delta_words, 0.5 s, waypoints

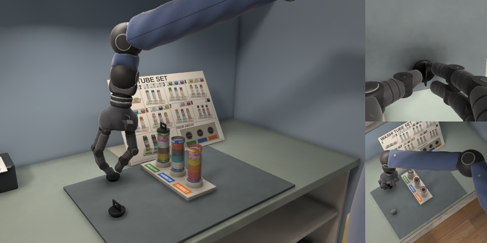R -198 389 828, -15 98 -9, -87 -18 -45, 12, tips 0 -17 177, 15 17 179, -15 17 179. Base. Camera 442, 0 29 96, 100 -1 0

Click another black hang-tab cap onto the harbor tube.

R right 1 down 7 tipaway 0 close 12t500507499i500493499m500493499
